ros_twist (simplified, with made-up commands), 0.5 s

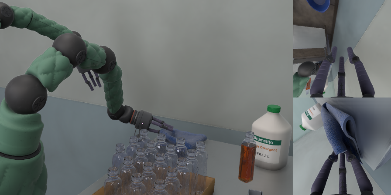R 609 -475 48, 17 -94 -30, -9 29 -95, 19. L 721 -79 182, 29 -28 -91, 85 52 11, 32. Camera -854 -816 621, 92 28 -28, 30 -95 2

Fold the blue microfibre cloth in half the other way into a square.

right_twist: {linear: {x: 0.001, y: -0.001, z: 0.001}, angular: {x: 0.00, y: 0.00, z: 0.00}}
right_gripper: {position: 0.005}
left_twist: {linear: {x: 0.000, y: 0.000, z: 0.000}, angular: {x: 0.00, y: 0.00, z: 0.00}}
left_gripper: {position: 0.032}
